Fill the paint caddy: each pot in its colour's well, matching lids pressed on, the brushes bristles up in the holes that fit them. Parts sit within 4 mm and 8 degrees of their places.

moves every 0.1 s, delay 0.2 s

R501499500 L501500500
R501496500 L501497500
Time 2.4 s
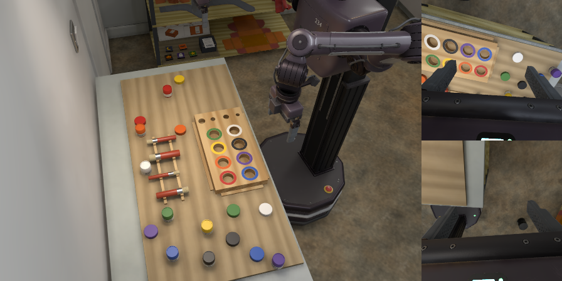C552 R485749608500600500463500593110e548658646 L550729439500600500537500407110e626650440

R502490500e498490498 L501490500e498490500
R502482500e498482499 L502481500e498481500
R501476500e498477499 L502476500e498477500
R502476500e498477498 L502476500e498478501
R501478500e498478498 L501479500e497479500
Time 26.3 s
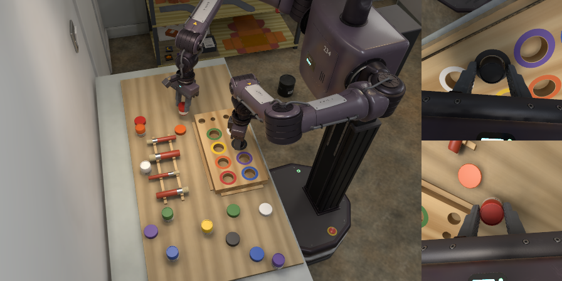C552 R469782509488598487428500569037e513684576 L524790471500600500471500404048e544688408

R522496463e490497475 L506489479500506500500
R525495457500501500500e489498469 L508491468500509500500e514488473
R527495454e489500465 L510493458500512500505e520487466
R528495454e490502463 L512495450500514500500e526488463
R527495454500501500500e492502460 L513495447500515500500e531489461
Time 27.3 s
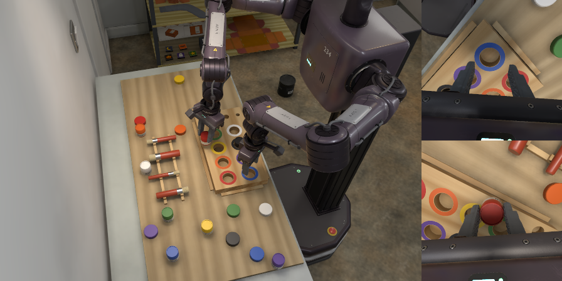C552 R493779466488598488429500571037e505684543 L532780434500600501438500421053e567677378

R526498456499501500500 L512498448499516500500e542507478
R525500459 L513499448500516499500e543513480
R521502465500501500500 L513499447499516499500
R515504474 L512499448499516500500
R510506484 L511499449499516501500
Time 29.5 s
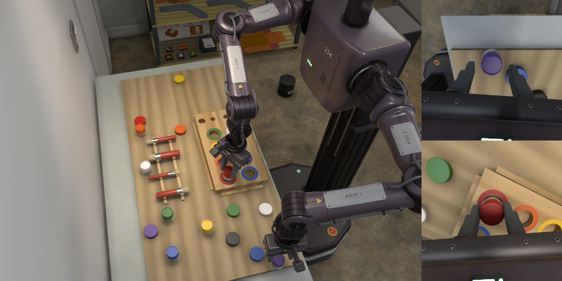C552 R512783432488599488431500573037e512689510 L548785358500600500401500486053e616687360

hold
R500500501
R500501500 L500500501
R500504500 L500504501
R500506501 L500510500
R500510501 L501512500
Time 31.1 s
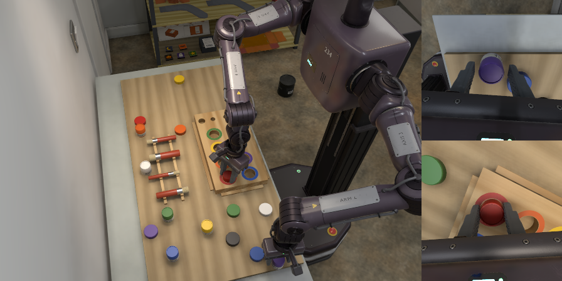C552 R511790432488599488431500573037e512693509 L548792358500600500401500486052e614688360

L501498501500500500490
L501499501500500501490
R501498502 L501498502500500501490
R501491502 L501492503
R500483502 L500486505
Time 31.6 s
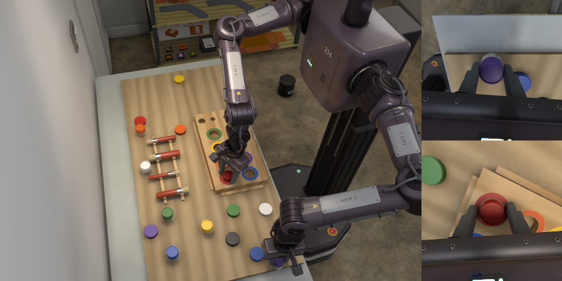C552 R511790432488599488431500572048e513693509 L548792358500600501401500486036e614688360

R497482504 L498487513
R493484507 L496489522
R483487513499500501500e495489511 L493490532500499499500e494499499
R474489519499501501505 L492491541e484499500
R466491525 L491491547500499500500e478497502
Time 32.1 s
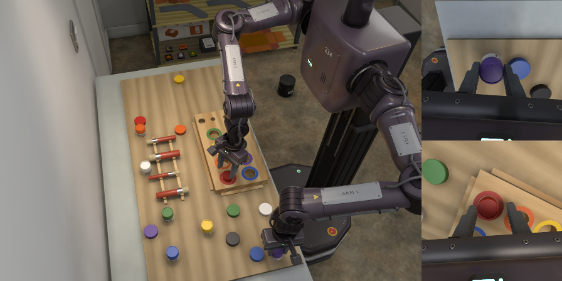C552 R509782434487598488431500572048e511690512 L547786365500600501401500486036e615687360

R459492529499500501500 L490492550500499500500
R456495531 L490493551500498500500
R456495531499500501500 L491493551
R456496531499500501500 L491494550500499500500
R456498532499500501500 L491495550500498500500e462495510
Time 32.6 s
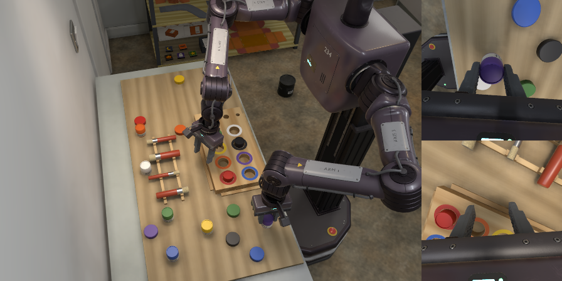C552 R487778448486598487432500573053e507685525 L541782391500600500401500483036e604686360

R456499532499500502500 L490495550e460494513
R456499532 L490495551500498500500e457497517
R455499531498500501500 L490495552e456499521
R455500531498500501500 L490496551501499500500e458499524
R456502532499501501500 L491497550501498500500
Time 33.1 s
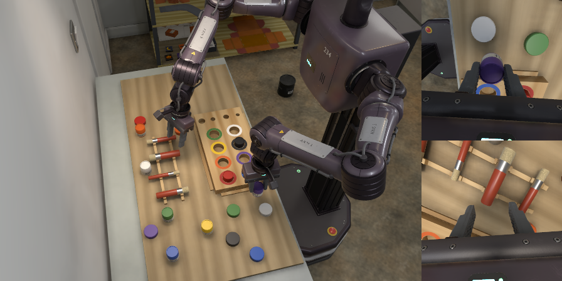C552 R463777465484598485431500573053e505684538 L535780418500600500402500480036e584684367

R456501531499501502500 L490497550e459496533
R458503531 L491499548500499500500e461491536
R460504529499500501500 L492500544500499501500e468496533
R468505523499500501500 L494502535500499501500e476503528
R476506516 L496504525500499500500
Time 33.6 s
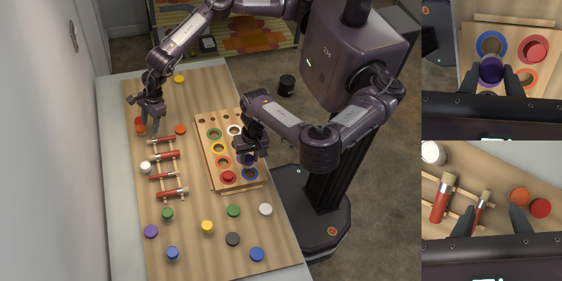C552 R440779480482597483432500573053e505687541 L530779443501600500402501478036e561682383

R487508509500500501500 L498507513
R496509503 L501509504
R501506501 L502506500
hold
R503499501
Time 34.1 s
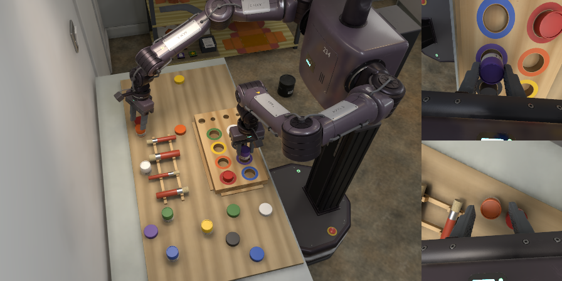C552 R428784488482597482432501573053e505692535 L528783455501600500403501477036e553684392

L501500500
hold
hold
R503499500 L501499499
R504499500 L501500498
hold
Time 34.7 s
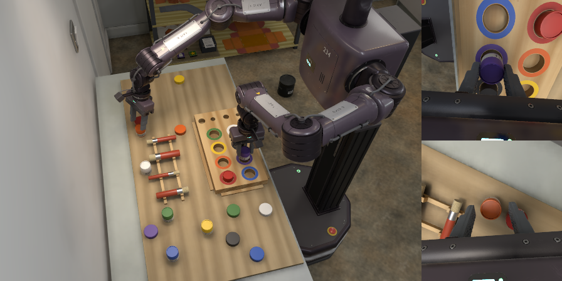C552 R428784488481597482432501573053e505693535 L528783455500600500403500477036e553684392

hold
R503499500
hold
L502500500
hold
R503502500 L502502501
R503507500 L502505501
R503512499 L502509500
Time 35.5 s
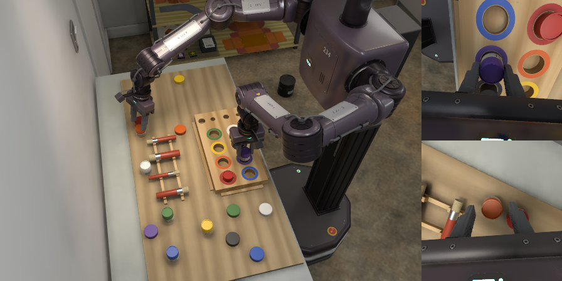C552 R428784488481597482432501573053e505693535 L528784454500600500403500477036e553685392

R502513500 L501513500
R502510500 L501512500
R502507501 L501508500
R503503501 L501504500
hold
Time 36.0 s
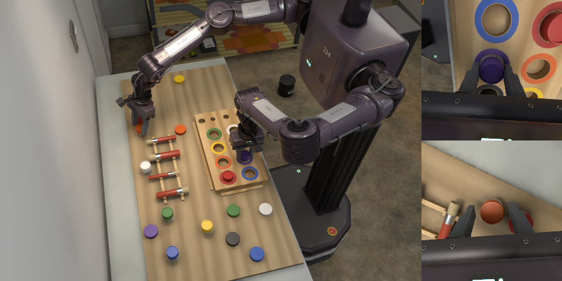C552 R428790488482597482432501573053e506697533 L528789455500600500403500477036e552688393

hold
hold
R502499500500500501460 L501500499500500500512
R502499500500500501460
R503499501500500500460
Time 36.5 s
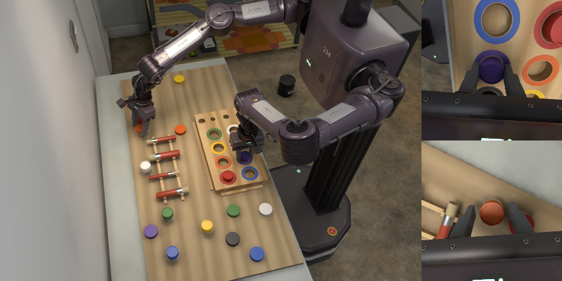C552 R428791488481597482432501573053e506697533 L528790455500600500403500477036e552689393

hold
R503499500500500500460
R503499500500500500490
R503495500500500500490 L501494501
R504487500500500500490 L501486501
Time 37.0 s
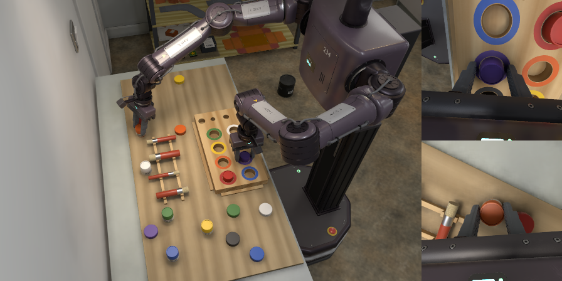C552 R428791488481597482432500573036e506697533 L528790454500600500403500477048e552689393

R507481499 L500483497500501501500
R513480496e498484508 L497485492500503500500
R523482491 L491488484499507500500
R532483485 L484491475498511500500
R540486481 L480494467497514499505
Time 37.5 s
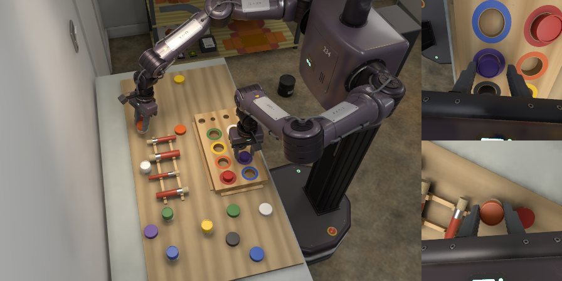C552 R432784486481596482432500573036e505692537 L526784452500600500402500480048e554685391

R545488478 L475494460497516500500e506486496
R548491477e501492506 L473495457496518500500e506488495
R549492477e501493501 L472495456496519501500e505491496
R549495477 L473496456496518501500e504493497
R549496477 L472496457496518501500e502494499
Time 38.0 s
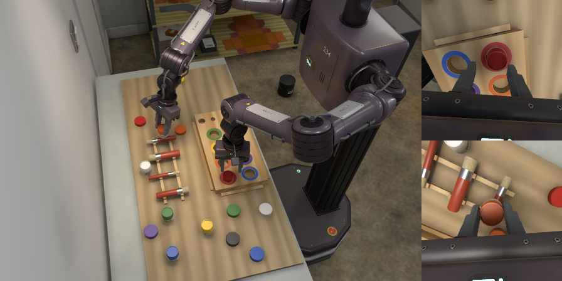C552 R454778475481596482432500573036e505685547 L513781432500600494400500510049e557679387

R549497477 L472497457497519501500e500496501
R549499477 L472498457497519502500e500497501
R549500476 L472498457496519502500e498498503
R549501476 L471497457496519502500e497504502
R547502478 L471498458497519502500e497509501
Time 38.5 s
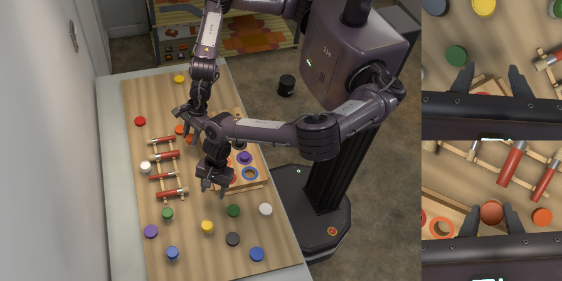C552 R481776462481596482432500573036e505683544 L497780408495599489410500543053e560675386

R545503479 L472499459497518503500e497513500
R539505482500499499500 L472499458497518503500e497516500
R531506486 L471499458497519503500e494519503
R520508491500500500500 L472501460497519503500e491520507
R509510497 L473502462498518503500e488522511
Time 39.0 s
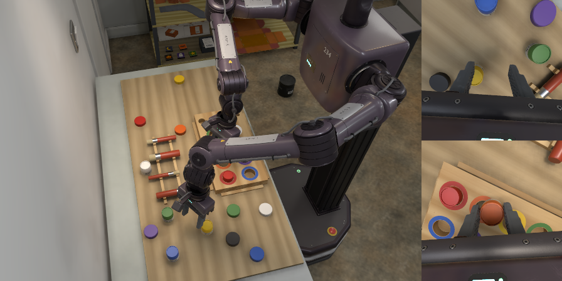C552 R504779450482597482431500573036e506685532 L481779384486598487430500572053e559679386

R503509501 L475502467498516503500e485523518
L480503474498513503500e485523520
L487505483499509502500e485522521
L496508492499504501500e490519517
L500507499499502501500
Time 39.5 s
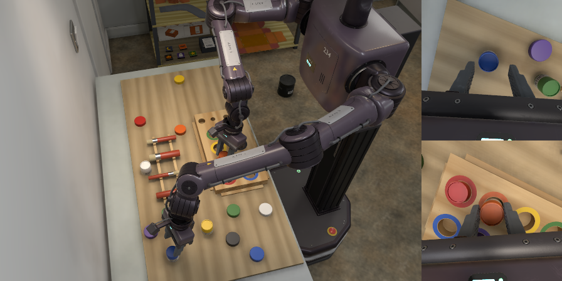C552 R508783448481597482431500573036e506688528 L467782365478597489454500589053e553690391

hold
hold
hold
hold
hold
hold
